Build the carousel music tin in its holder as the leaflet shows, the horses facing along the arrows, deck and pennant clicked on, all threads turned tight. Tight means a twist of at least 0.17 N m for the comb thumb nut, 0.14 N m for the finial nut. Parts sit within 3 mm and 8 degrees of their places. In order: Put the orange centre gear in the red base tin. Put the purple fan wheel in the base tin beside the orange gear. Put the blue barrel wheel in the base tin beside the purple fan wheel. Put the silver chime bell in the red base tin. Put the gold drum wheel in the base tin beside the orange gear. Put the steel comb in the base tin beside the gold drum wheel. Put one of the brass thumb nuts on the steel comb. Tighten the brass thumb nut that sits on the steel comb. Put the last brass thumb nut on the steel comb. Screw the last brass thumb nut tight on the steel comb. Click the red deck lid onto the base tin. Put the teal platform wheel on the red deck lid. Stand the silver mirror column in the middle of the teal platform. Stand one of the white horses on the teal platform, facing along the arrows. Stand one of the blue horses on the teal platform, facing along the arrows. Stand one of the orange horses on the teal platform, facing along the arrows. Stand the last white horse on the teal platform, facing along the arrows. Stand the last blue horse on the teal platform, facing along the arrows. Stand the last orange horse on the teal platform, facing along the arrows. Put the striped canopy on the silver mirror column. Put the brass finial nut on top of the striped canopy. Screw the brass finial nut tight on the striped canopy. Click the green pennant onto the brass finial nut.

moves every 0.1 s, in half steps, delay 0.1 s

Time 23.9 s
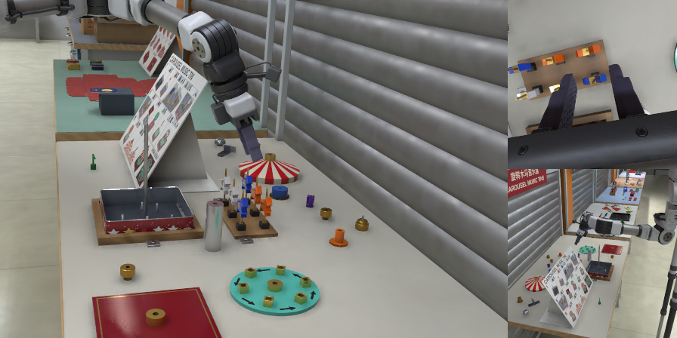C518 R512583527539592511528500404036e424514583

R603560489505500483500
R601560488503500482500
R601560488503500484500
R600558487502498486500
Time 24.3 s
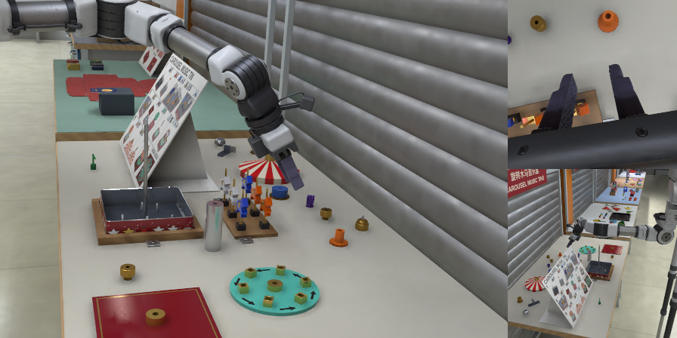C518 R535597525549586513528500404036e436527568

R591554489504498487500
R569542491503500488500
R545528495502500492500
R523512499
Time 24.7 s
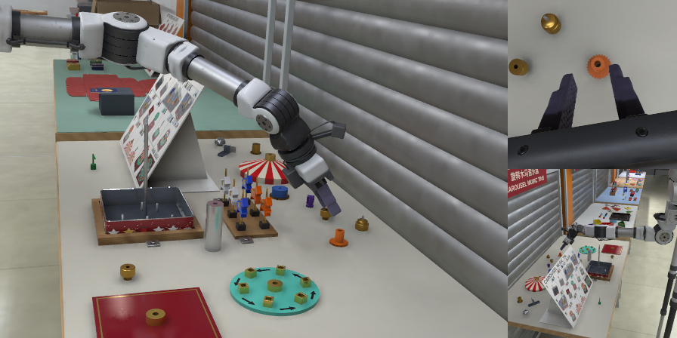C518 R550606523554583516528500404036e441534557

hold
hold
R500500500
hold
R498506499
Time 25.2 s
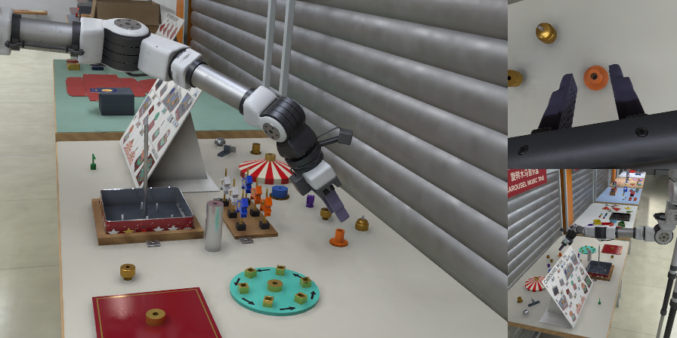C518 R552608523555582516528500404036e442536553

R494514498
R494526500
R498540501501500502500
R505548504
